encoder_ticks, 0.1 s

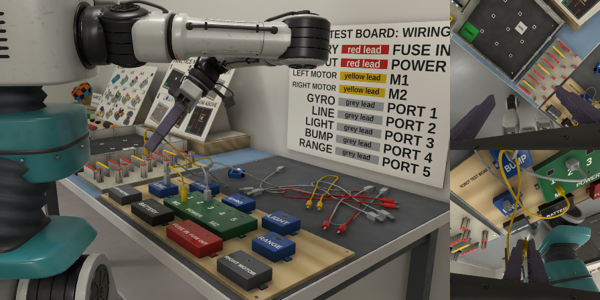R joints 107 95 -117 132 -56 78 -63, 213 -234 136, -30 59 -75, -95 -15 26, 10. L joints 122 1 -96 69 -58 97 -112, 439 -43 330, 0 0 -100, 0 -100 0, 128. Torso joints 336. Base. Camera -709 -447 364, 97 4 -25, 4 -100 0
3262,3133,722,3551,1406,2938,1337,10,3438,2059,960,2832,1387,3152,778,128,336,0,0,2048

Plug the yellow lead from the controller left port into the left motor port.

3252,3122,653,3590,1380,2807,1189,0,3437,2059,959,2833,1386,3150,779,128,336,0,0,2048
